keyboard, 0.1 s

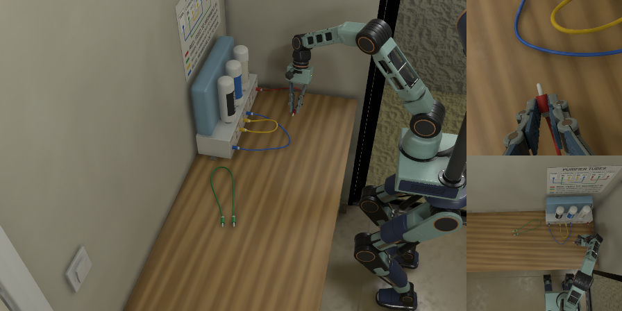R 178 1400 1654, -11 96 -26, -93 0 37, 14. Base. Camera 1472, -4 71 70, 100 6 0

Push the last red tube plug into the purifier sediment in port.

> a9 r6 w5 e7 x14
